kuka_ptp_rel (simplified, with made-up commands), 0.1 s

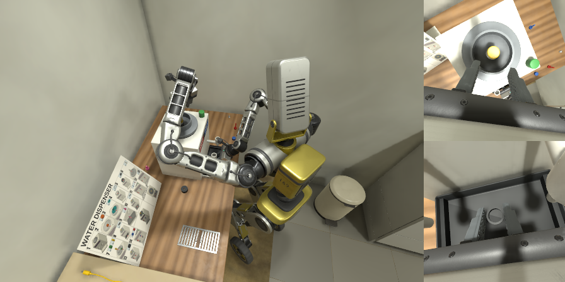R joints 90 0 -123 115 -153 62 -77, 351 109 53, 51 43 -75, 64 -77 0, 30. L joints 128 45 -87 92 -77 105 -130, 455 219 451, 35 0 -94, 0 -100 0, 50. Torso joints 353. Base. Camera -203 572 1066, 51 -41 -76, -64 -77 -1

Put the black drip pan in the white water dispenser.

R: PTP_REL {A1 -0.25, A2 0.43, A3 0.13, A4 -0.34, A5 -0.42, A6 -1.13, A7 0.01}
R: GRIP(1.2)
